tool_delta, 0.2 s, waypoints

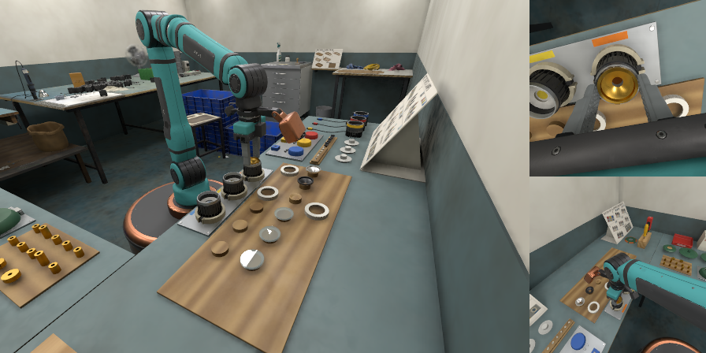R -46 323 695, 0 100 0, 46 0 89, 48. Camera 391, -1 49 87, 100 2 0

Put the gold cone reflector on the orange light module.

R500500500500500500514
